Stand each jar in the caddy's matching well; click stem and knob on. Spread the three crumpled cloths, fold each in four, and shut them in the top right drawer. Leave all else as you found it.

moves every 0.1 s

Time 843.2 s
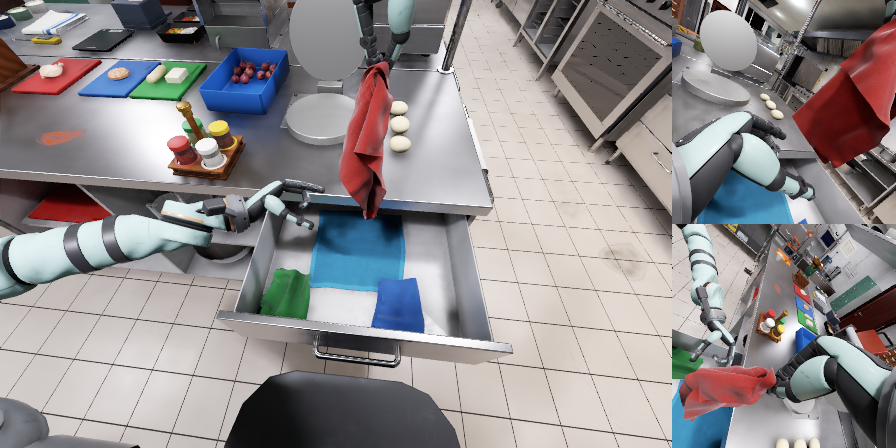C555 R511537331500600500418500557000t513530606i516541605m504532602e575480263 L488591322595526480480500402050t513502605i515417606m504462575e378570272 E506546

Li498494498
Lm501501495
hold
hold
L501498498502500501500t500492501i500503501
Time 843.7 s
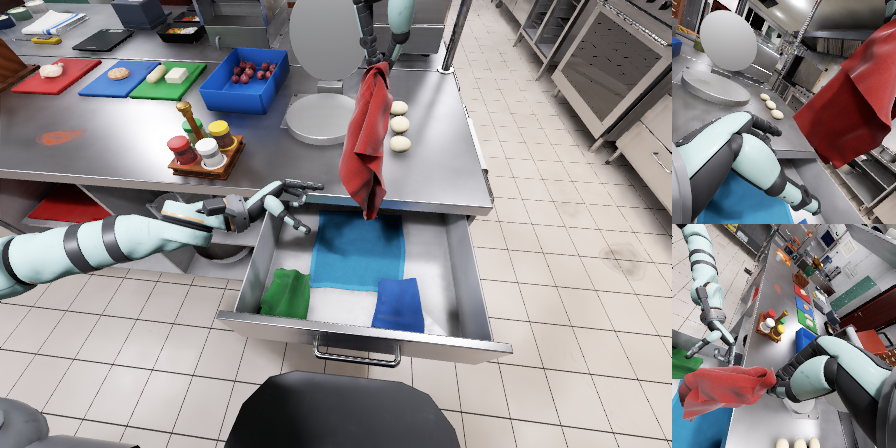C555 R511537331500600500418500557000t513530606i516541605m504532602e575480263 L488591322595526480480501402060t513510603i513411604m505463563e378570272 E506546

R500498499e503504505 L501498498503500503500t500487501i500508501
R500498500e504505506 L502497497506501505500t500484501i500511501
R500499501e502505506 L502497496509502507500t500492500i500512500
R499499502 L502497495511502508500t500494500i500506500
R499499502 L502496494512502509500t500496500i500506500
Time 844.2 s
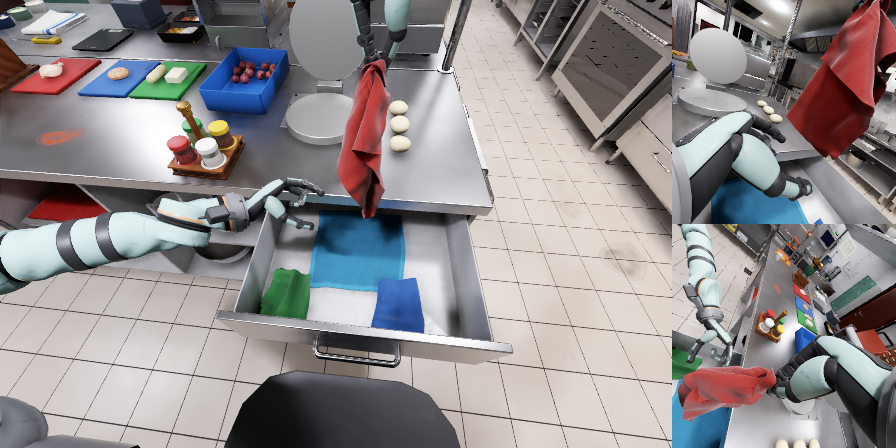C555 R510537333500600500418500557000t513530606i516541605m504532602e576482264 L488591320590540483476513404037t513494604i513425605m505463563e378568273 E506546

R499498501 L502496494513502510500t500494500
R499498501 L503496494514502510500t500489500i500509500m500500498
R499499501 L503496494513502510500t500499500i500503500m500500499
R499499502 L503496494513502510500t500503500i499500500
R499498502 L503497494513502510500i500497500m500500501
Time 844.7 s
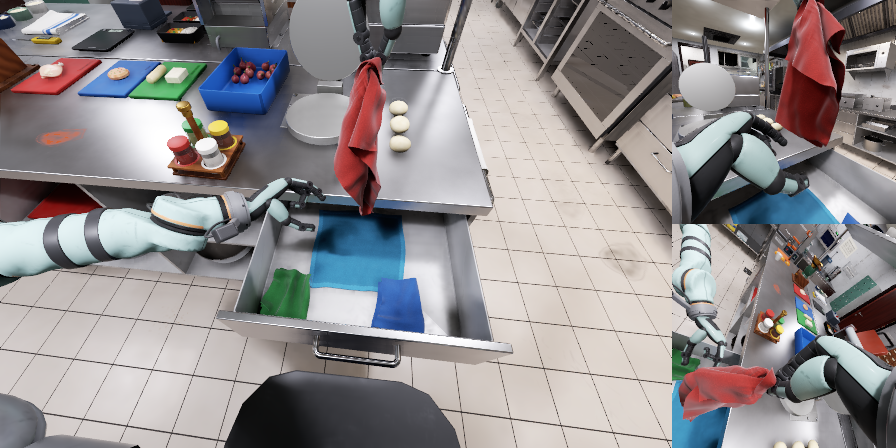C555 R509537334500600500418500557000t513530606i516541605m504532602e575483266 L489590318581557492470530409029t513489604i513431605m505463562e378564275 E506546

R499499501 L503497494513503510500i500498500
R499499501 L503497494513503510500
R498498502 L503496494513502510500
R498498502 L503496495513502510500e503490507
R499499501 L504497495513502510500
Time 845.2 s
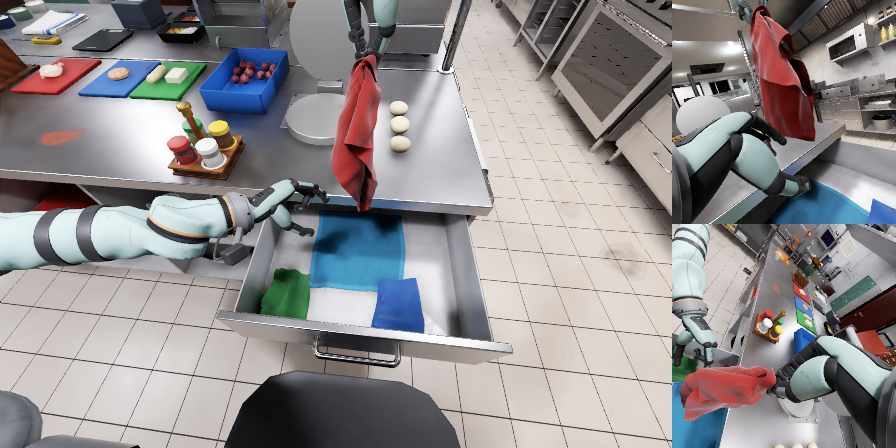C555 R508537336500600500418500557000t513530606i516541605m504532602e573483267 L489590316569572505459544420033t513492604i513429605m505463562e379560277 E506546

R499499501 L504497495513502510500
R499498502 L504497495513502510500
R499498502 L504497495513503510500
R499499501 L504497495513503510500
R499499501 L505498495512502509500e506519502
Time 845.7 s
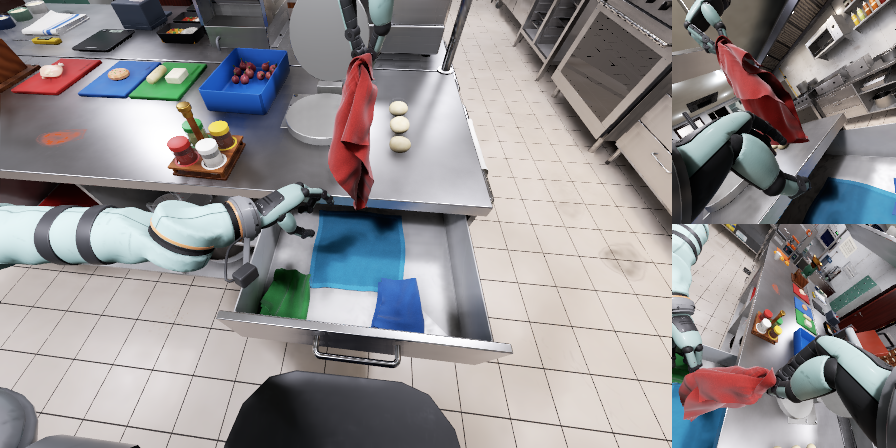C555 R507538337500600500418500557000t513530606i516541605m504532602e572484268 L491589315553581523445554436033t513492604i513429605m505463562e381558281 E506546

R499499501 L508497494511502508500e513570489
L508496495510502508500e530611473
R500498500 L501497498509501507500e551618458
R500497501 L498499499507500505500e573605448
R500499501 L499500499505500503500e595586447
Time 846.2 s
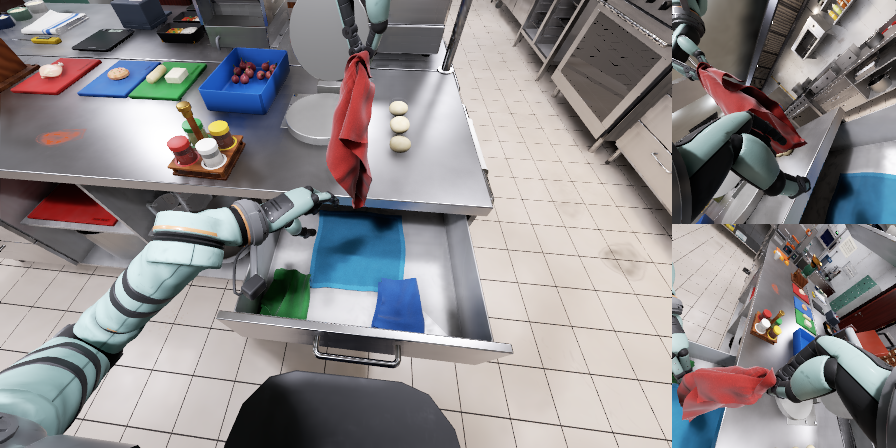C555 R506537339500600500418500557000t513530606i516541605m504532602e571484269 L492589314544583534437556447033t513492604i513429605m505463562e402608265 E506546

R500499500 L501499499504500503500e610561450
R500498501 L501500498e576529469
L501500498501499501500
R498499500
R498499499501500500500 L499498500
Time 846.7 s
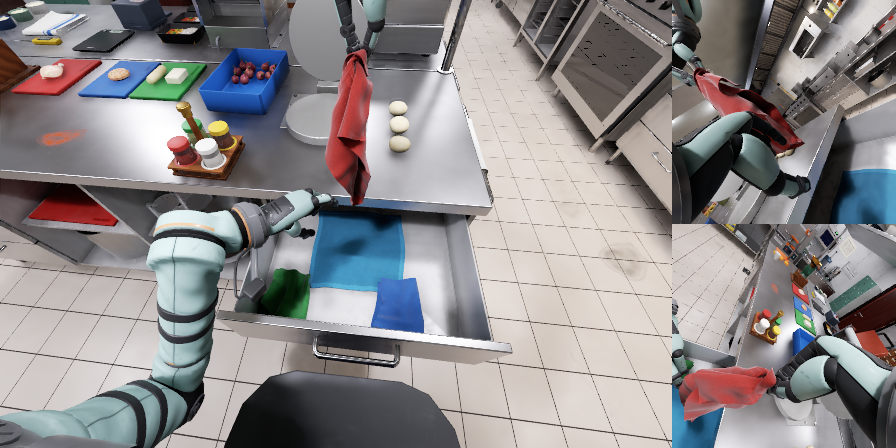C555 R506537339500600500418500557000t513530606i516541605m504532602e570485270 L492589314542583537435556448033t513492604i513429605m505463562e432624251 E506546

hold
hold
hold
hold
hold
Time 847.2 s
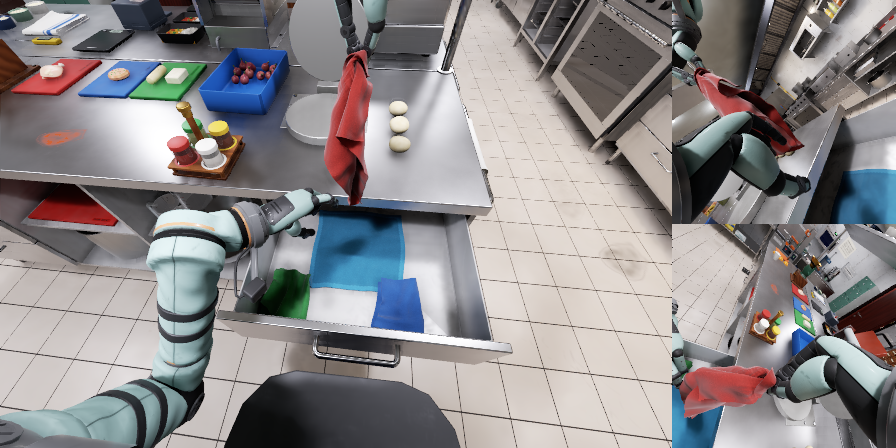C555 R506537339500600500418500557000t513530606i516541605m504532602e570485270 L492589314542583537435556448033t513492604i513429605m505463562e432623251 E506546

hold
hold
hold
hold
hold
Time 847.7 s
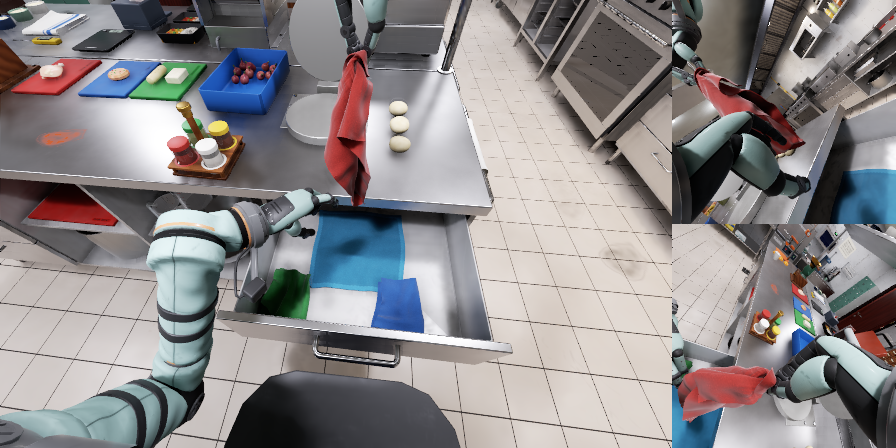C555 R506537339500600500418500557000t513530606i516541605m504532602e570485270 L492589314542583537435556448033t513492604i513429605m505463562e432623251 E506546

hold
hold
hold
hold
hold
hold
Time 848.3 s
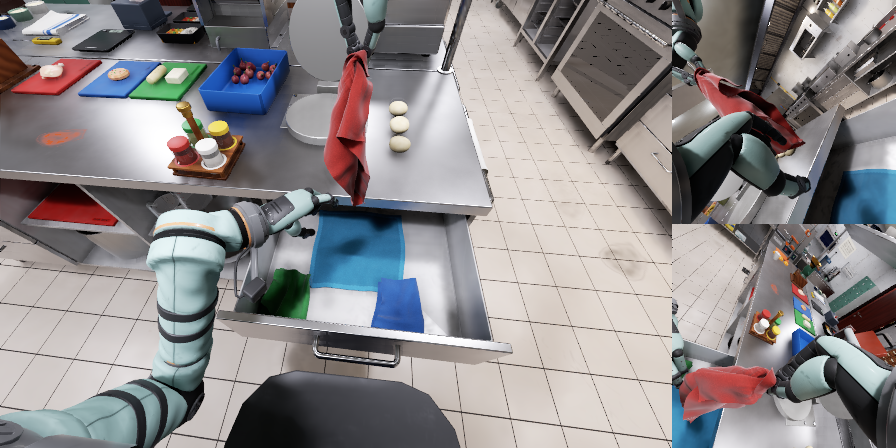C555 R506537339500600500418500557000t513530606i516541605m504532602e570485270 L492589314542583537435556448033t513492604i513429605m505463562e432623251 E506546

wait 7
R500499499 L501498501501500501500
R499499500 L502498504503501503500e492496510
R499498502 L503497508505501505500e485493516
R499498503 L503497512507501506500e489493517
R499499504 L504497513510502507500e497495515
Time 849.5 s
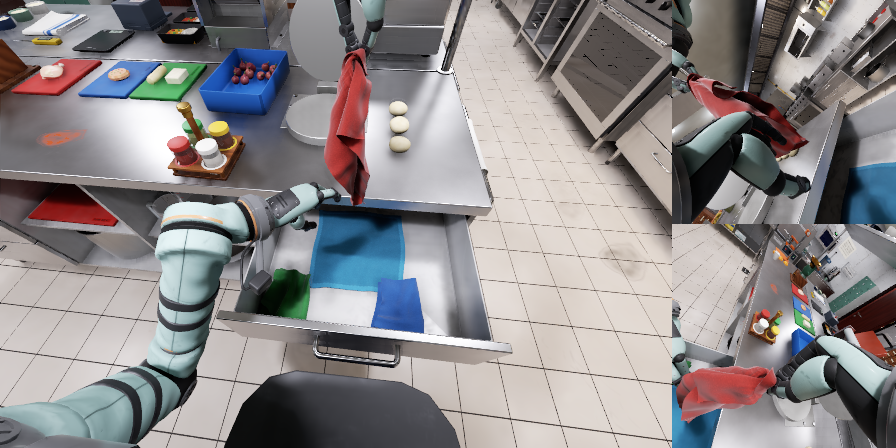C555 R505537341500600500418500557000t513530606i516541605m504532602e569485271 L493588318538583542431555453033t513492604i513429605m505463562e428621257 E506546

R499499505 L505497512511503509500e500496513
R499498505 L507496509511503509500e500495511
R499498504 L507497506511502509500e500496508
R498499504 L506498503512502509500e501498505
R498499505 L506498501512503509500e506501501
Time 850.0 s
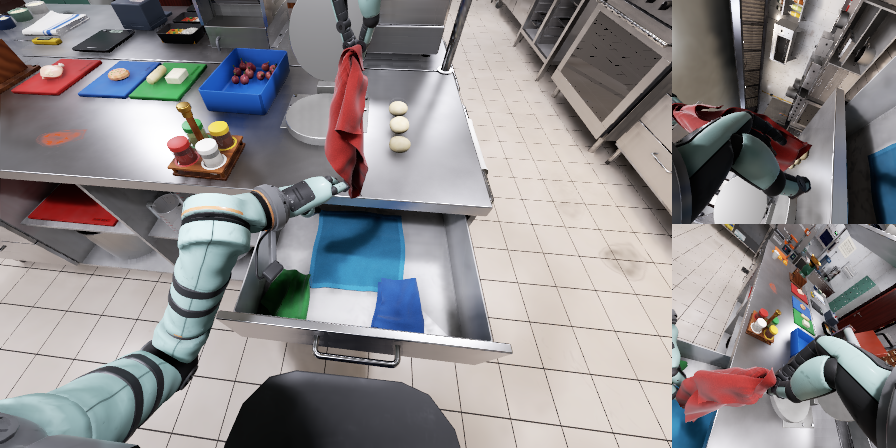C555 R504538343500600500418500557000t513530606i516541605m504532602e567487273 L495588323527578556421551467033t513492604i513429605m505463562e428619262 E506546

R499498505 L506498500511503509500e506501501
R499498505 L507498501511502509500
R499499505 L507499501511502509500
R498499505 L506499501511502509500
R498498505 L505498500511503509500
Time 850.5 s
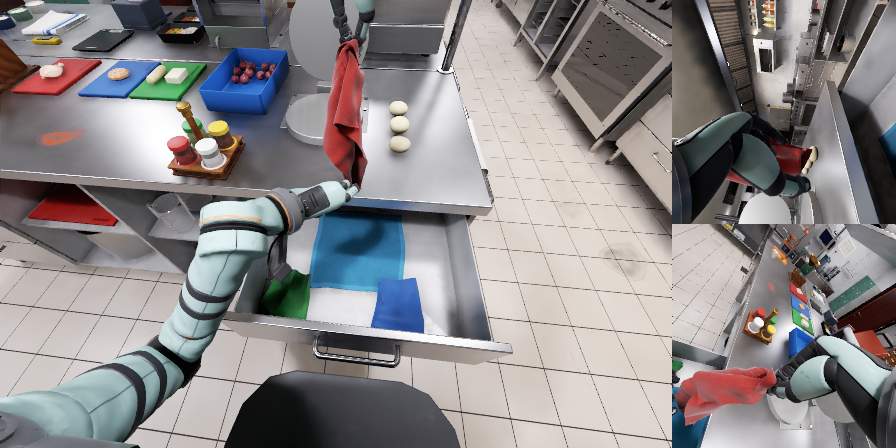C555 R503537347500600500418500557000t513530606i516541605m504532602e565489276 L499587325516567572411541482033t513492604i513429605m505463562e429619263 E506546

R499498504 L505498500511503509500
R499499504 L505499501511502509500
R499499505 L505499501511502508500
R499499505 L504499501511503509500
R498498505 L503499501511503509500
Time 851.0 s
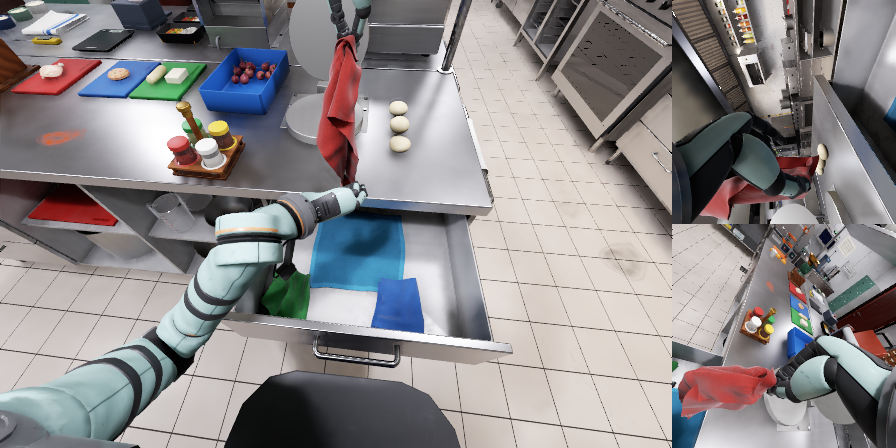C555 R503537351500600500418500557000t513530606i516541605m504532602e563491278 L501587326510553584404528494033t513492604i513429605m505463562e426617266 E506546

R498498504 L502499501511503509500
R498498504 L502500501511503509500
R499499505 L502499501512502509500
R499499505 L502499501511502509500
R499499504 L503499501510502508500
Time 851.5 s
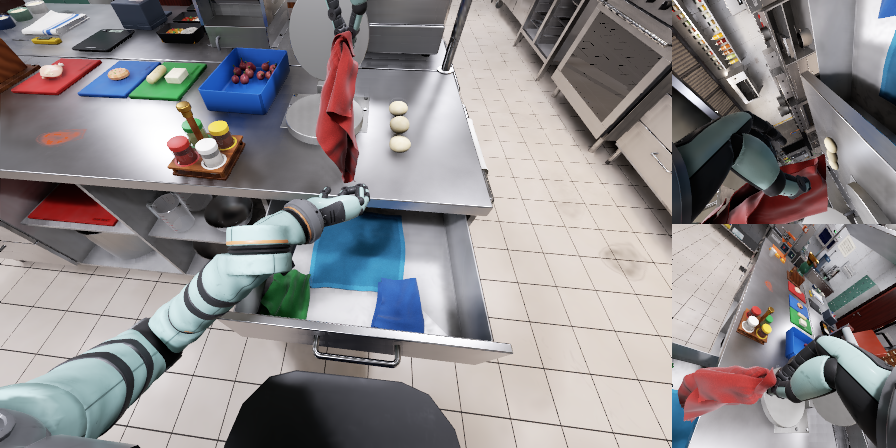C555 R502537354500600500418500557000t513530606i516541605m504532602e560493280 L502587328506537593401513502033t513492604i513429605m505463562e422615269 E506546

R499498503 L502499501509502506500
R500498502 L501499500506502505500
L501499499503501503500
R500498499
hold
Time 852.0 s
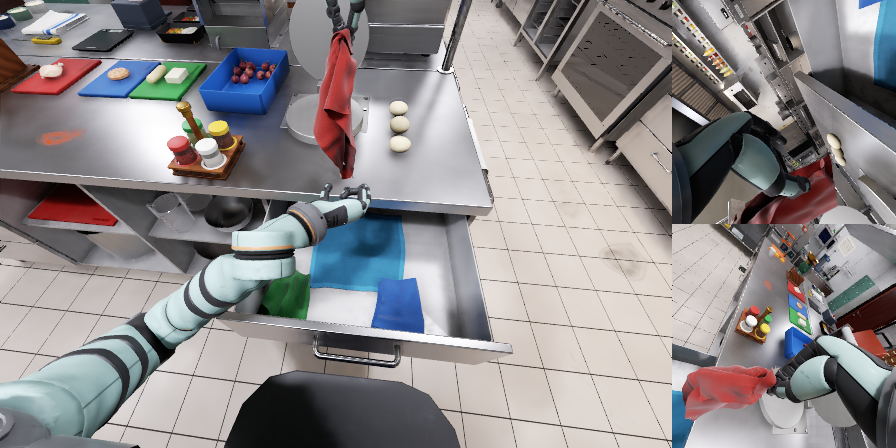C555 R501537356500600500418500557000t513530606i516541605m504532602e559494281 L503586328506526596400503505033t513492604i513429605m505463562e420614270 E506546

hold
hold
R500499498499500500500
hold
R501499499
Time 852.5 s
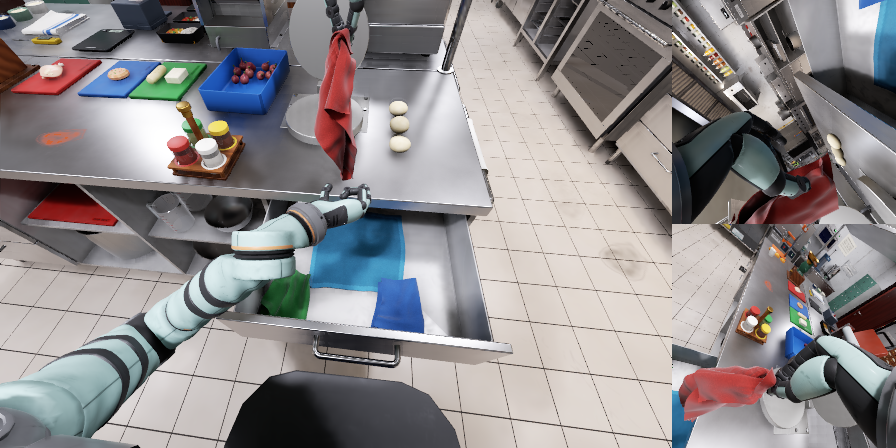C555 R501537356500600499418500557000t513530606i516541605m504532602e559494282 L503586328506527596400503505033t513492604i513429605m505463562e420614270 E506546

hold
hold
hold
hold
hold
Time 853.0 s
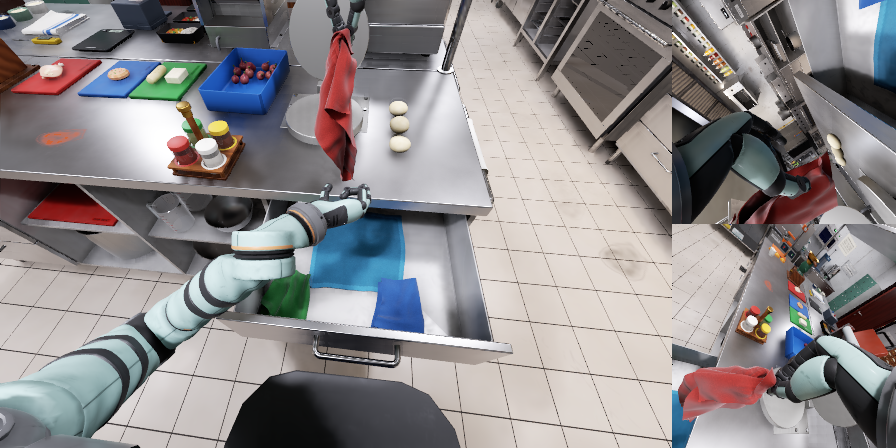C555 R501537356500600499418500557000t513530606i516541605m504532602e559494282 L503586328506527596400503505033t513492604i513429605m505463562e420614270 E506546

hold
L499499499
hold
L500498499
hold
L501498499501500500500
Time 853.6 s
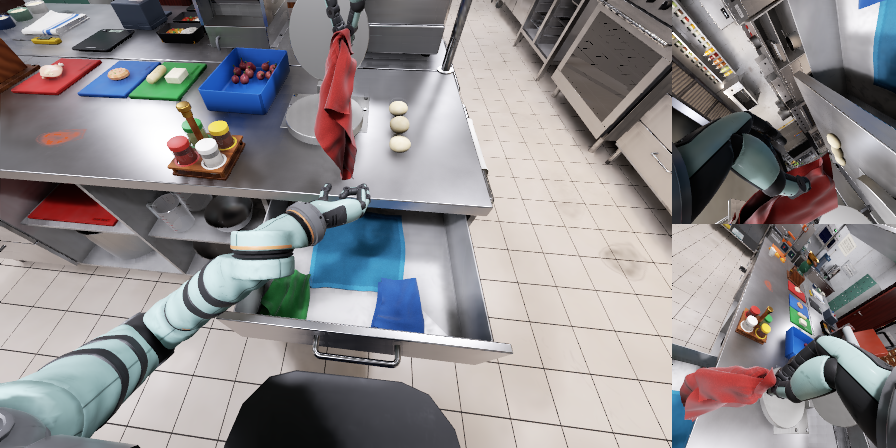C555 R501537356500600499418500557000t513530606i516541605m504532602e559494282 L502586329506527596400503505033t513492604i513429605m505463562e420613270 E506546

L501499500
L501500502500499500500
L502500504500497500500
L503500506500495500500
L503500508500494500500
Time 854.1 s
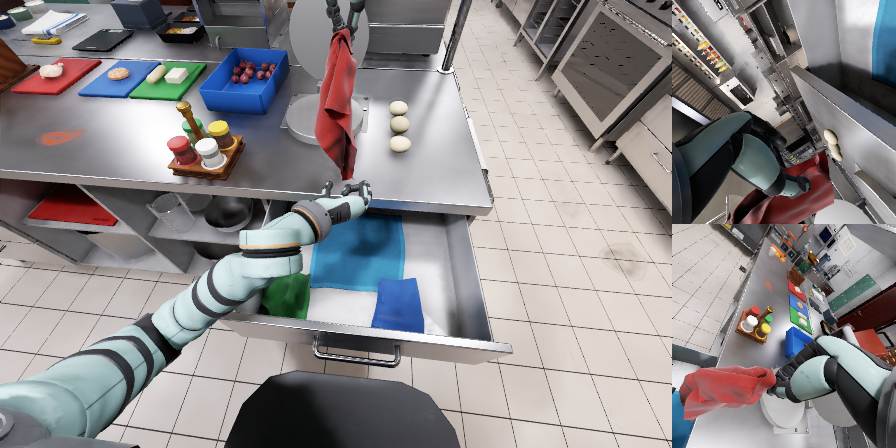C555 R501537356500600499418500557000t513530606i516541605m504532602e559495282 L503587331502526597400503501033t513492604i513429605m505463562e422614270 E506546

L503501510500493500500
L503501510501493500500
L503501510501493500500
L503501510500493500500
L503501509500494500500
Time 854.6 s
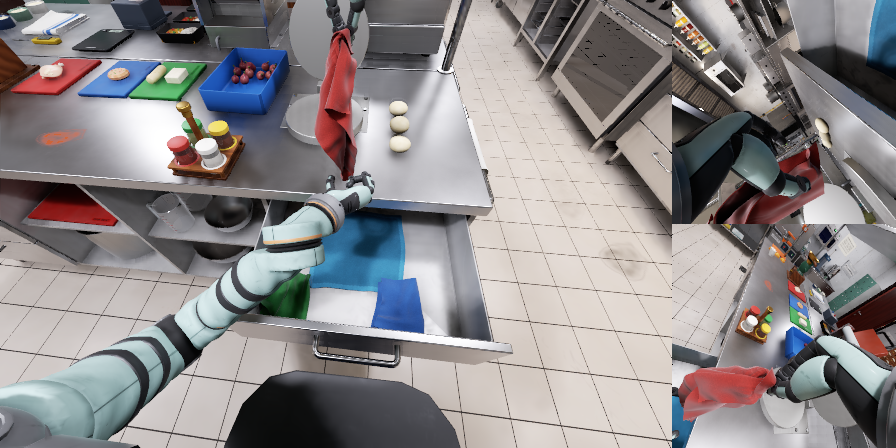C555 R501537356500600499418500557000t513530606i516541605m504532602e559494282 L504588337489526596401503488033t513492604i513429605m505463562e430616270 E506546

L502501509500495500500
L501501510500496500500
L500501511
L499501510501499500500
L498501509
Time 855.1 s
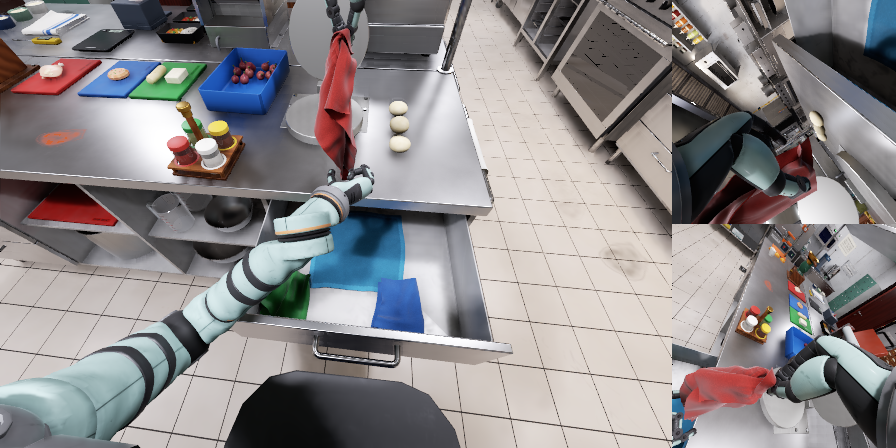C555 R501537356500600499418500557000t513530606i516541605m504532602e559494282 L504590344483525595402503482033t513492604i513429605m505463562e433615271 E506546

L499500507
L499500505
L499500502
L500499500
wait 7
Lt500494500i500505500
